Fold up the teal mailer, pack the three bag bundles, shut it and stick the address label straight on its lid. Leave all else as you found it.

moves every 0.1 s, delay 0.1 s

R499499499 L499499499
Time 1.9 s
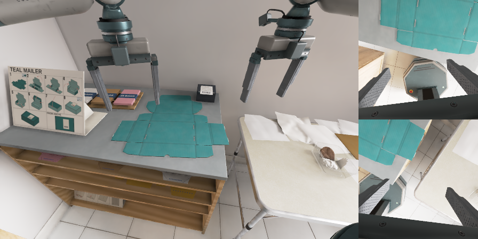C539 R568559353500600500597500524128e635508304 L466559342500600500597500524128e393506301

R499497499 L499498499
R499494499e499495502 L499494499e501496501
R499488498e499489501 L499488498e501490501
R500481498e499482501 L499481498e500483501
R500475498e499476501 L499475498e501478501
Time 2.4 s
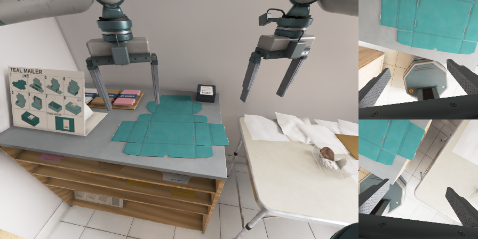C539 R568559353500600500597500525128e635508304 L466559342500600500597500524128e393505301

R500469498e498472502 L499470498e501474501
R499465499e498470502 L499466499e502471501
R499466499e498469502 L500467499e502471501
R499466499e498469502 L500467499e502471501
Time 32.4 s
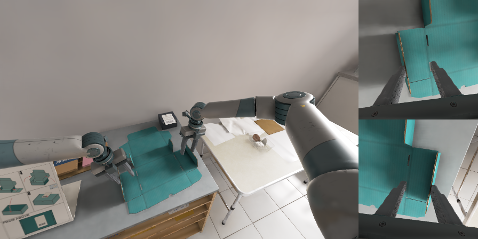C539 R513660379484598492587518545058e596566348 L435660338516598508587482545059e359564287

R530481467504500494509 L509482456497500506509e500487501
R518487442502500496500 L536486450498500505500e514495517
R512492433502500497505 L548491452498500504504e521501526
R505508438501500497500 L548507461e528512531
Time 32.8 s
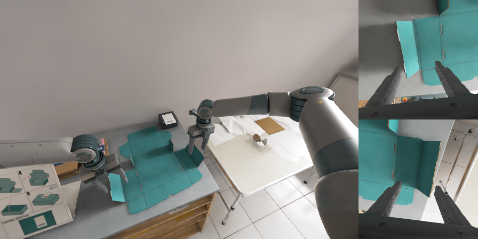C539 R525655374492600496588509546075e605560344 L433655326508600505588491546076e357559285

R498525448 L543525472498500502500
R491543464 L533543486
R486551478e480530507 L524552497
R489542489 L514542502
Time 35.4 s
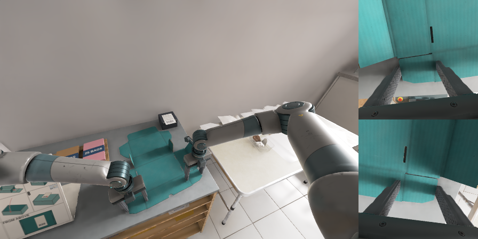C539 R520679354495600497589506546081e599575345 L451679318504600502589495546081e373578299

R495481496e497488503 L505481502
R492476495 L508476503
R489473493 L511473505
R490474493499500502469 L510473504501501498469
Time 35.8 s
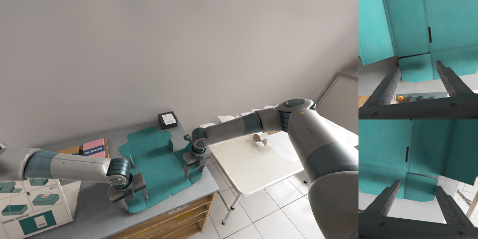C539 R519675353496600498589505546081e599572346 L452675318504600502589496546081e373575299

R507482502497500505500 L493481496503501495500
R521495510495499510464 L479492488506501489461
R527519513493499514500 L474517486507500485500e449515445
R521533510492500515500 L479532489508500484500e456524446
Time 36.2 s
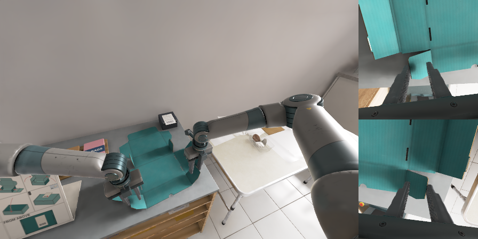C538 R521668355494600497589507546031e603568345 L449668318505600503589494546031e369571298

R509528504494500512500 L491528494506500488500e474522464
R497516497496500509500 L503516499505500492500e490516483
R491499494498500507500 L510500503504500494500
R489486493498500506500 L512486505503500494500
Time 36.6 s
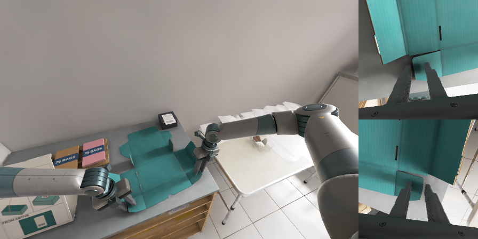C539 R526676356481597489587522545030e611573339 L445676315519598509587478544030e359577284

R486476492497500506500 L514476506503500493500
R480470489496500507500e503491500 L520469510504500492500
R473469485496500508500e497492503 L528468514505500491500
R467470482496500509500e495494504 L533470516505500492500
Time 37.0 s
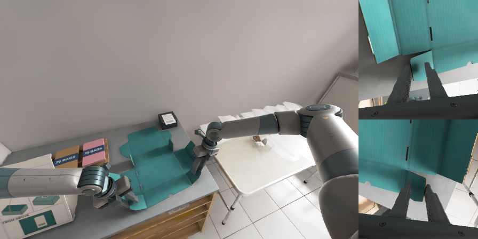C539 R522671355474596486585529544030e613572338 L449671317526596513585471544030e357576283

R461477479495500509500e488500507 L540477519505500491500
R458485477495500509500 L543485521504500492500
R460496479 L540496520503500494500
R466505481 L534506517502500496500e524513522
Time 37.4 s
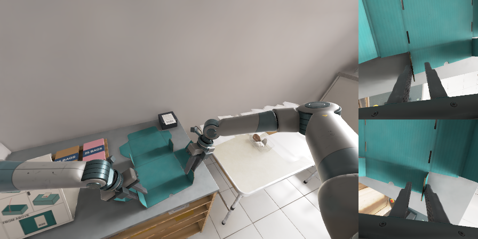C539 R511664349466592482582539542030e611571340 L460663323534592517582462542030e360575287

R470514483 L529515514
R474521485 L526521512
R478525487 L522525509
R483525490 L517524507
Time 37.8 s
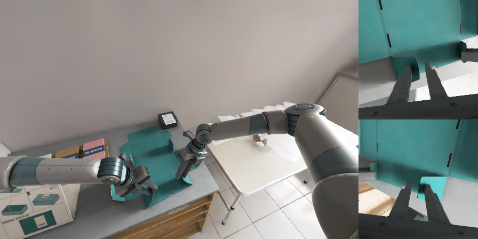C539 R500667344463591480581542542030e604575343 L470667328537591519581458542030e368580293

R489518493 L510518504
L505510501
hold
L501501499
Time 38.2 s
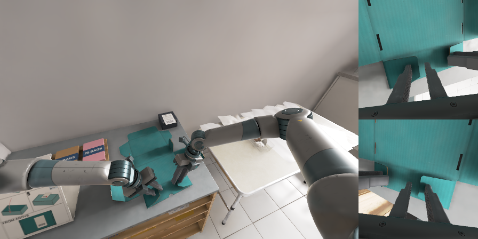C539 R496673341463591480581542542030e599580343 L475673330537591519581458542030e372585295

hold
hold
hold
R499504499 L501504499
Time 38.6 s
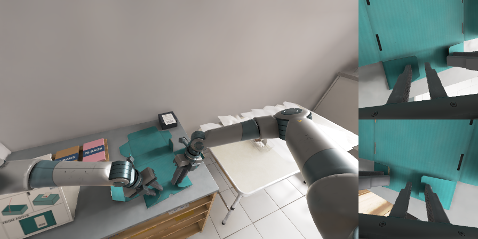C539 R496673341463591480581542542030e599580344 L475674330537591519581458542030e372586295

R499507498 L501507500
R499508498 L501507500
hold
hold
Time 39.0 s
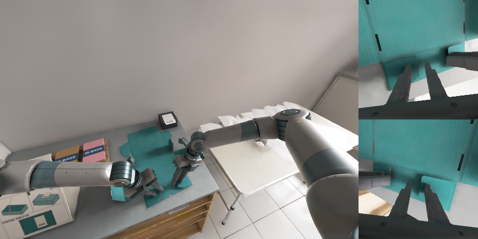C539 R496675341463591481581542542030e599581344 L475675330537591519581458542030e373587295

R501501499 L500501499
R505489502e505491500 L495488496e494489499
R513473506500500500500e512480499 L487473493500500501500e486478496
R525458512502500496500 L475458486498500504500e481462495
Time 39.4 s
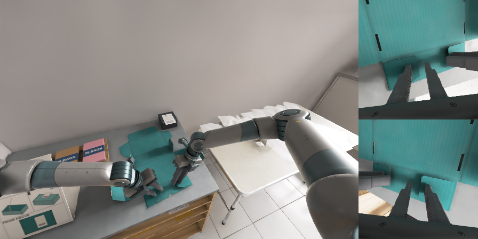C539 R496674341463591481581542542030e599581344 L475675330537591519581458542030e373586295

R534451516505499493511 L466451481497501508504e480452495
R534457516507493494500 L469461482498508509500
R529468513508486497511 L476475486500515509504
R522477510508480501500 L484487490501522507500
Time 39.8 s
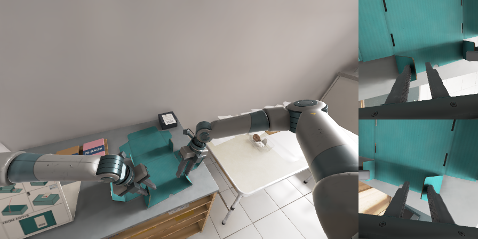C539 R505662346467593484582536544041e606570343 L466662326532593517584464541034e367574294

R517483508508477503509 L488492493502525507504
R511486505509476504500 L489493493503526506500
R506487502509476504506 L490493493504526506504
R501489497509476504500 L489494492504526506500
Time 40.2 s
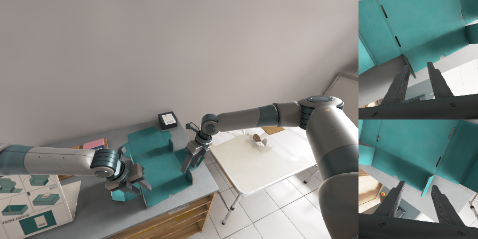C539 R511656349469594485569533565061e611566340 L462659324528595511594470518042e365566294

R495491494509476504506 L489494493504526506503e502480504
R489494490509476504500 L489494493503526506500e502480504
R484496487509477505506e489499506 L489493493503526506504e502480504
R481498485509477505500 L489493493503526506500e502481504
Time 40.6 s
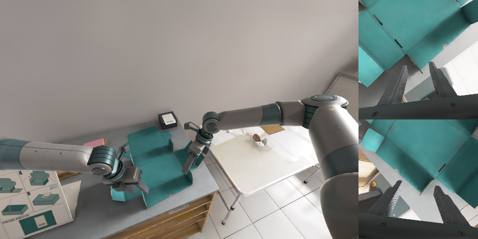C539 R510652348469594486548528583073e611565340 L458657322525596508596476490049e366560295

R479498484508477505506 L490493493504526506504e502481503
R478499484508476504500 L492494493504526505500
R478499484509476504506 L494495494504526506505
R478500483509476504500 L496496495503526506500
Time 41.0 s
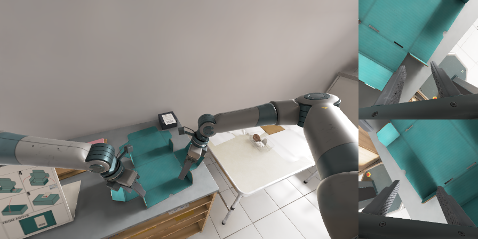C539 R504652344467594487524522595085e607565343 L455655320521598505591482462057e366555296

R478500483509476505506 L497496496503526506510
R479501484509476505500 L500497497503526506500
R479503484508477505503 L501498498504526506510
R475508483508477505500 L504498498504526506500
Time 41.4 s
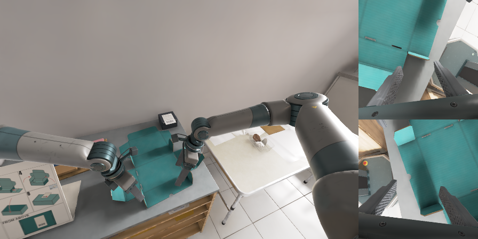C539 R497652339466593487498513599097e602566345 L454654319516599504578489438072e369551298

R471516481507478505500 L505500499504526505508e518489514
R464529478505478505500 L508504500504525505500e521494516
R461540477504480506500 L509511501503522505500e521499517
R461546477502482505500 L510526501502515503500e520516516
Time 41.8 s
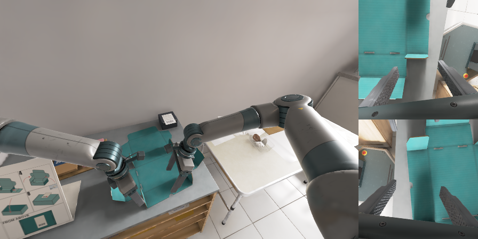C539 R489657334465593486473505596100e594570348 L456654319512599504558497418090e374548302

R464544480502485505500 L509538501501509502500
R474531485501489504500 L507535500
R485517491
L502508499501500500500
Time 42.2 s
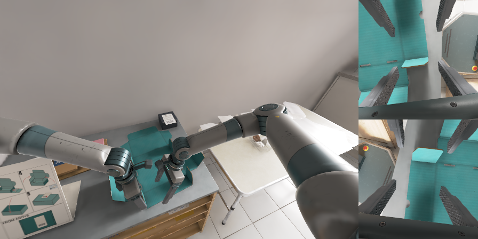C539 R477670327463591481456501590100e582581349 L459663319509600504546499411090e380554306

hold
hold
L500500499
R500501500 L499501499
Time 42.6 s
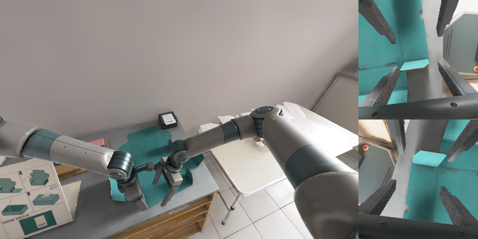C539 R476672326463591480454500589100e580582349 L459666319509599505546500411090e380556307

R502509501 L499507501
R503518501e498509498 L498513503
R503523501e497510498 L498512506
R502522501e496510498 L497507507
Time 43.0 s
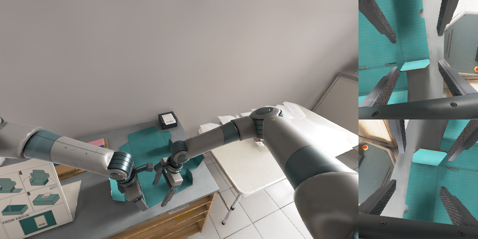C539 R476674327463591480454500589100e581583349 L459667320509599505546500411090e380557307

R500515500e497509498 L496501509
L495496509
R501510499 L493490512
L492484516
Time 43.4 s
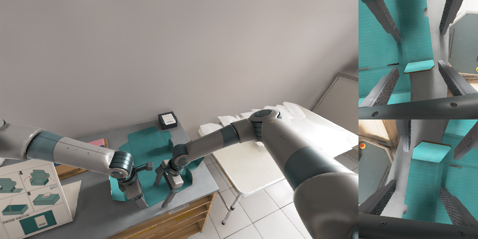C539 R476678328461590482454498589099e580585349 L458669323509599505546500411090e380558308

L490480520
L488480522
L486481526
L485485530e497486497
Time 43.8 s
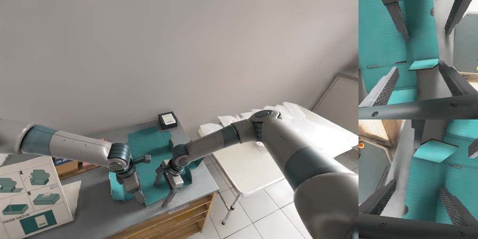C539 R476678328461590482454497589099e580586349 L455664328509599504546499411091e378553307

L484491534e498490498
L483496536e502494501
L483503536
L483509535
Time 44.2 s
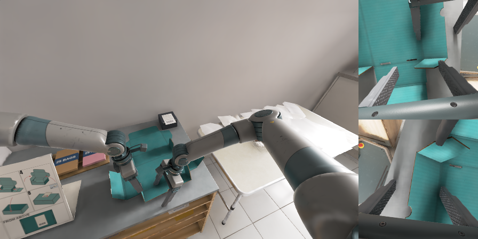C538 R476678329461590482454498589100e580585350 L451659337510599502545497411091e377549306

L484514530
R502508497 L486518525
R502502497 L490517516
R501495499
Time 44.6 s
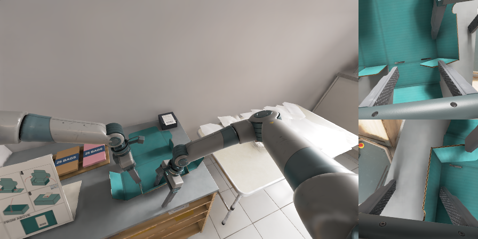C538 R476679329461590482454498589100e580586349 L447660347511599502546497411090e377551306

R496491507 L497513501
R491488517
R486486526
R484487529
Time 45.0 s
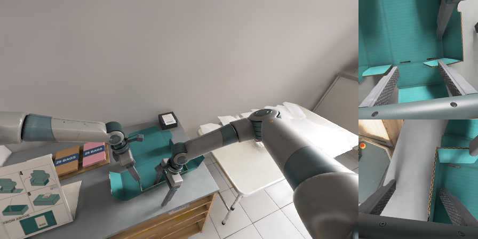C539 R475677330462591481454500589100e579584349 L446661349511599502546497411089e377551305

R488490522
R493494513
hold
R499498501501500500471
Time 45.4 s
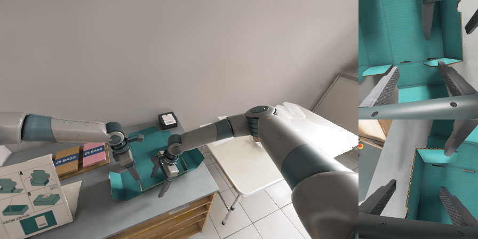C539 R472674337463591480454500589100e576582351 L446661349511599503546497411089e378551305

hold
hold
hold
hold
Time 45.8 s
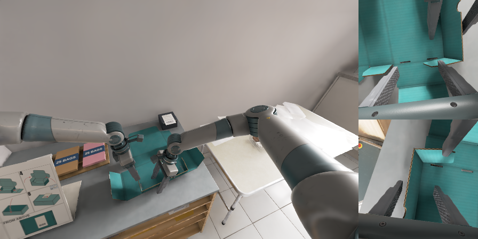C539 R471674338463591481454500589071e576582351 L446661349511599503546497411089e377551305

R500500499500500500460
R500500499500500500460
R500500500500500500460
hold
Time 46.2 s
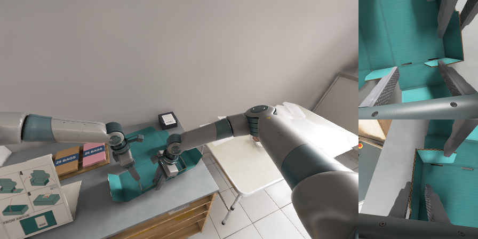C539 R471674337463591480453500588018e576582351 L445661349510599504546499411088e377552305

hold
hold
hold
R499500500500501500500
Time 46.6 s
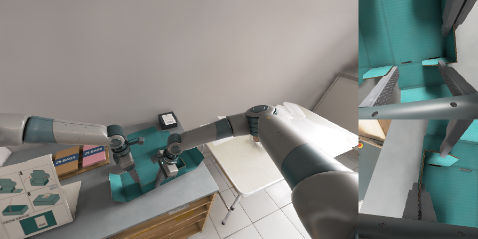C539 R471674337463591480453500588003e576582350 L446663348509599504546499411090e378552305

hold
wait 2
L495486509
L489474521
R500500499 L479472539
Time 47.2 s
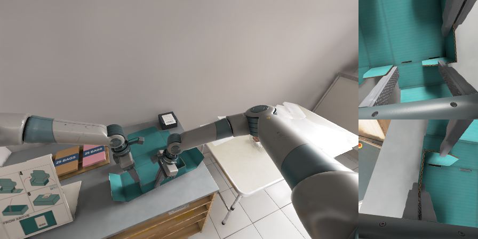C539 R471674338463591481454500589003e576582350 L445662349509599504546500411090e378552305

L473482551e504501503
L470501555e510514508
L472516552e514524511
L480533537e516532512
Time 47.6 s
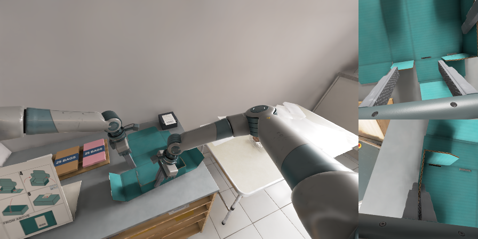C539 R471674338462591481454499589003e576582350 L437657364509599504546499411090e378551305

Re498500501 L489543520e515535510
L497537504e510526506
L502522495
L505507490
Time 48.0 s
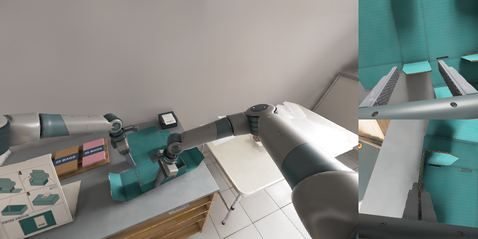C539 R471674337463591481454500589003e576581350 L434668371509599504546499411090e382559308

L506499488
L507490486
L509484484
L511480479
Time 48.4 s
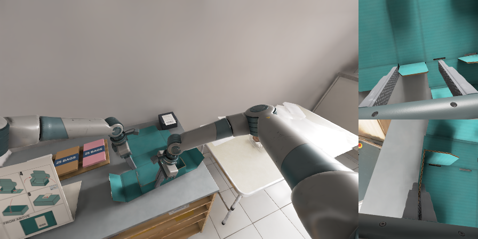C539 R471674337463591481453500588003e576581350 L435669368509599505546500411090e382560308

L513480475
L515482471
L516486468e495487496
L518494464e498491498
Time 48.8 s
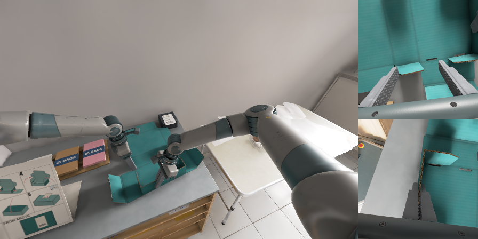C539 R472674337463591479453501588003e575581351 L438662362508599507546503411091e379554306

L519499463e499496499
L519506462e500502500
L519511463e501505501
L516516467
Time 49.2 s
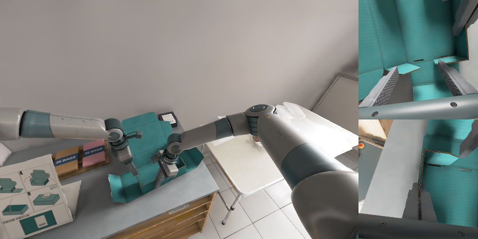C539 R471674337463591480453500588003e575581351 L443658354508599509546504411090e378549305

L513519472
L508520480
L504520487
L501518493
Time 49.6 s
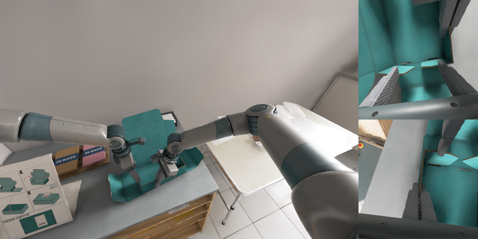C538 R471673338463591480453500588003e575581352 L447659347507599509546504411089e378548307

L499517496495500498491
hold
hold
hold
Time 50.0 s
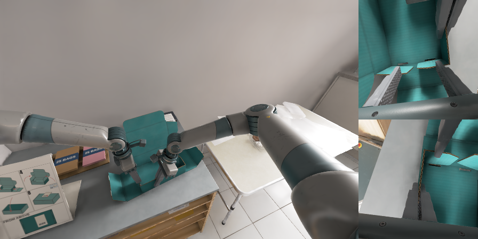C538 R471673339462591481454499589003e575581352 L448661346508599508546503411079e379550307

hold
hold
L500510494497499499479
L502510490
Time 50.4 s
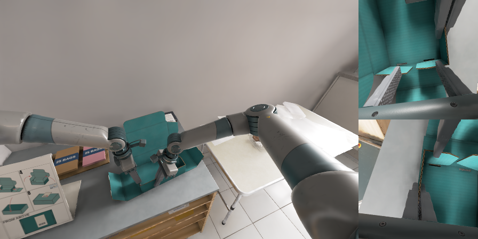C538 R471673339462591481454499589003e575581352 L448661346508599507546503411079e378550307

hold
hold
L500507494499500500500
hold
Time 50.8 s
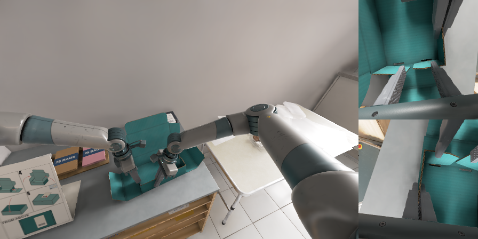C539 R471673338462591481454500589003e575581351 L449662343509599505546500411058e378550306

L500507495
hold
hold
L497494501500500501510
L493481508500500501522
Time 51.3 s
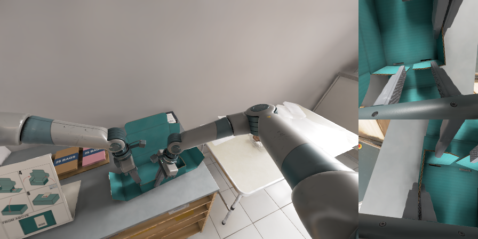C539 R471673338462591481454500589003e576581351 L449662343510599505546500411057e378550305

L489472519
L485471528500501500505e499485498
L482475535e500488499
L480481539500500500506
